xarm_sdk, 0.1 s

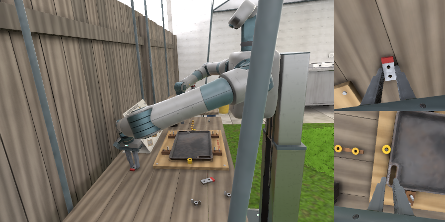R 424 -384 889, 0 0 -100, 0 100 0, 17. L 650 74 796, -3 -18 -98, 98 -19 1, 27. Base. Camera 253 1014 1372, 19 -94 -27, -98 -18 -8
right.set_servo_cartesian([424.1, -383.7, 889.2, -179.9, 0.1, -179.8])
right.set_gripper_position(115)
left.set_servo_cartesian([649.5, 73.6, 795.8, 179.7, 10.3, 79.2])
left.set_gripper_position(181)
base.move(0.0, 0.0, 0.0)

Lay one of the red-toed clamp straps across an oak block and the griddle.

right.set_servo_cartesian([424.0, -383.6, 889.2, -179.9, 0.1, -179.7])
left.set_servo_cartesian([649.6, 73.8, 822.7, 179.6, 10.2, 79.2])
left.set_gripper_position(128)
